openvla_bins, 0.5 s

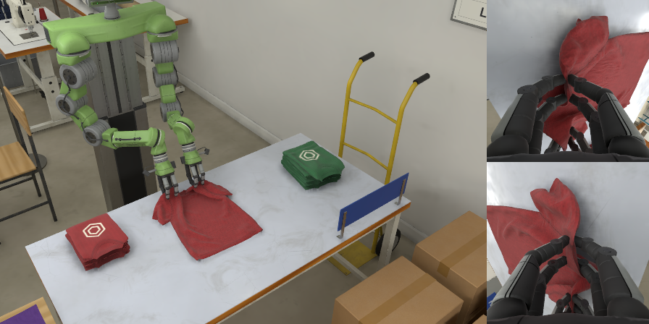R -309 138 2034, 24 95 20, -49 -6 87, 0, tips 20 -3 148, 18 11 148, -18 7 148, -18 -7 147. L -200 93 2097, 22 96 19, 48 6 -87, 0, tips 19 5 147, 18 -10 146, -18 -8 147, -18 8 148. Base. Camera 1322, -1 -82 -57

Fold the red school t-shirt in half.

110 136 119 127 127 129 0 128 128 128 128 128 128 128 128 128 128 128 128 111 137 120 133 114 112 0 128 128 128 128 128 128 128 128 128 128 128 128 128 128 128
